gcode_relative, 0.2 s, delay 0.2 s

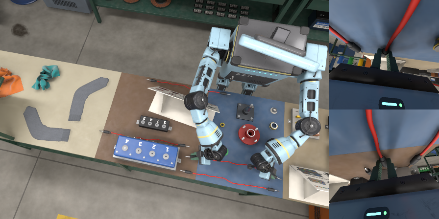R 601 -249 18, 10 -57 -81, 98 18 0, 16. L 613 232 16, 16 67 -72, -97 23 0, 16. Base. Camera 853 -363 1410, -35 -8 -93, -21 98 -1

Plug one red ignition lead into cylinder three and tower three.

T1 G91 G1 X-10.1 Y16.5 Z23.3 A7.2 B-0.2 C-1.5 S0.0
T2 G91 G1 X-0.6 Y-19.1 Z31.6 A-6.5 B-1.5 C3.2 S0.0
